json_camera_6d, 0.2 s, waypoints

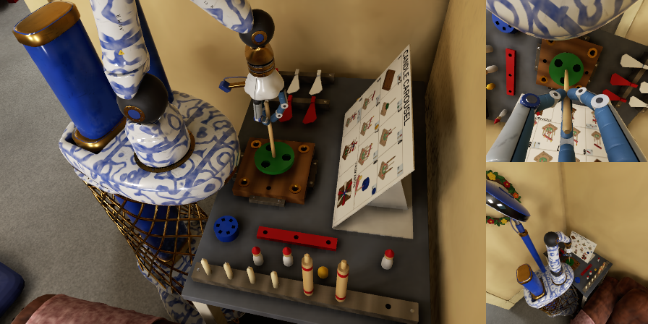R 64 -112 1005, 15 63 76, 48 -72 51, 4, tips 0 -10 146, 8 4 147, -9 5 146. Base. Camera 1694, -14 -64 -75
{"arm": {"position": [0.064, -0.112, 1.005], "rotation": [-0.867, -0.287, 0.406, 0.476, -0.719, 0.507], "gripper": 0.004, "thumb": [0.000, -0.010, 0.146], "index": [0.008, 0.004, 0.147], "middle": [-0.009, 0.005, 0.146]}, "base": [0.000, 0.000, 0.000]}

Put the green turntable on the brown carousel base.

{"arm": {"position": [0.062, -0.108, 1.009], "rotation": [-0.867, -0.288, 0.406, 0.476, -0.719, 0.507], "gripper": 0.009, "thumb": [0.000, 0.006, 0.137], "index": [-0.014, -0.009, 0.130], "middle": [0.012, -0.007, 0.131]}, "base": [0.000, 0.000, 0.000]}
